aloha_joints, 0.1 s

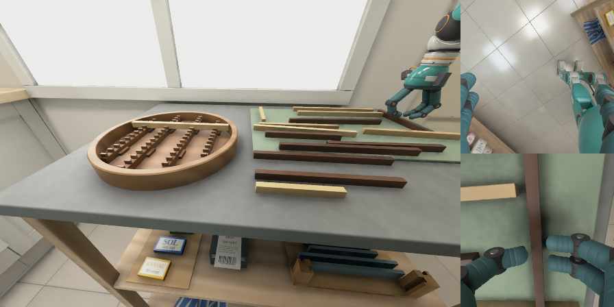R joints 42 114 -104 63 -23 53 -108, 106 -791 27, 0 0 -100, -78 -63 0, 17, tips 0 -18 130, 12 17 131, -12 17 131. L joints 61 101 -18 110 -64 114 -52, 321 403 312, 0 -1 -100, 0 -100 1, 126, tips 0 75 145, 12 -74 147, -12 -74 147. Torso joints 479. Base. Head -46 33. Camera 170 -64 194, 59 -61 -54, -72 -70 0
[1.066, 1.765, -0.307, 1.922, -1.114, 1.997, -0.914, 1.00, 0.000, 0.075, 0.145, 0.012, -0.074, 0.147, -0.012, -0.074, 0.147, 0.736, 1.994, -1.816, 1.106, -0.410, 0.929, -1.879, 0.14, 0.000, -0.018, 0.130, 0.012, 0.017, 0.131, -0.012, 0.017, 0.131, 0.479, 0.000, 0.000, 0.000, -0.800, 0.567]

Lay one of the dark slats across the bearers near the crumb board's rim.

[1.066, 1.765, -0.307, 1.922, -1.115, 1.997, -0.914, 1.00, 0.000, 0.075, 0.145, 0.012, -0.074, 0.147, -0.012, -0.074, 0.147, 0.730, 1.980, -1.824, 1.102, -0.394, 0.914, -1.887, 0.14, 0.000, -0.017, 0.130, 0.012, 0.016, 0.130, -0.012, 0.017, 0.131, 0.479, 0.000, 0.000, 0.000, -0.799, 0.567]
